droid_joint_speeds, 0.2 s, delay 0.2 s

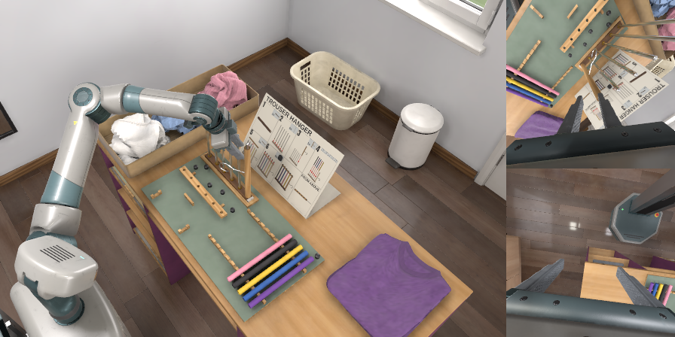R joints 31 109 -9 125 -63 99 -150, 332 -505 312, 0 0 -100, 0 100 0, 128. L joints 123 41 -108 96 97 -74 16, 705 235 340, 41 -7 -91, 57 80 20, 37. Torso joints 657. Base. Camera 143 -552 1442, 39 49 -78, 79 -62 0

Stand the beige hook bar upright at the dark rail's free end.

[0.01, 0.00, -0.01, 0.00, 0.00, 0.00, 0.00, 0.00, -0.13, -0.39, 0.05, -0.94, 0.33, -0.59, -1.02, 0.71, 0.001, 0.000, 0.000, 0.00]
